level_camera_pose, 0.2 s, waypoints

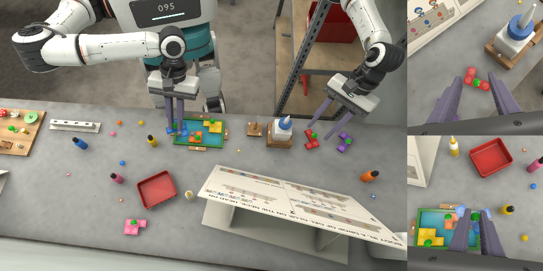R -130 682 335, -11 92 -39, -98 -3 21, 16. L 315 725 327, -31 90 -30, -70 0 71, 50. Base. Camera 1601, -6 92 40, 100 6 0
R467670334489592461402497521016 L579681332469590470430500571050 B500500500

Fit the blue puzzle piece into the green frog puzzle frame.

R475675338484591462407499536000
